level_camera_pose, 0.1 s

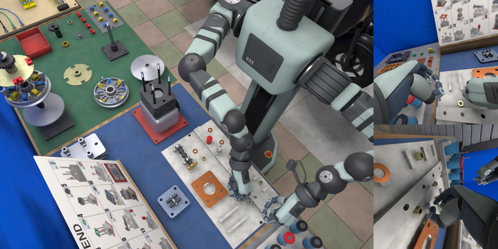R 184 868 217, -39 88 -26, 55 0 -84, 1, tips 15 29 90, 15 49 91, 6 37 61, -8 34 54. L 251 772 150, -45 87 21, 42 0 91, 0, tips 15 -29 90, 16 -46 92, 5 -36 57, -8 -35 51. Base. Camera 880, 3 88 48, 100 -4 0
R546717304461588474555500416001t500500500i500500500m500500500r500500500 L563693288455587521542500591000t500500500i500500500m500500500r500500500 B500500500

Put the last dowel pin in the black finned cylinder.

R546717304473595483554500416008t500495500i500505500m500500501r500500501 Lt501497499i500503499m500500501
